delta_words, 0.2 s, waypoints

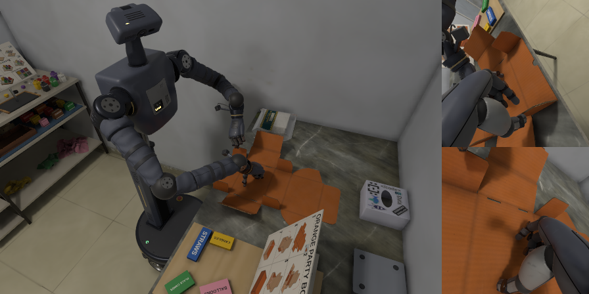R 115 959 836, 1 100 0, 76 -1 65, 52, tips 15 0 124, 15 90 125, 6 44 75, -10 40 66, -21 39 59. L 58 877 996, 28 96 1, 32 -10 94, 9, tips 15 -30 124, 15 -64 125, 6 -44 74, -10 -40 66, -22 -39 59. Base. Camera 1875, -2 67 74, 100 3 0

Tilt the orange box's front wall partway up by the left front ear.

R left 2 down 15 near 1 tipaway 0 close 13t500506501i500503501m500500500r500500500l500500500 L right 3 down 11 tipaway 0 close 7t500494500i500504500m500500500r500500501l500501501 B500500500
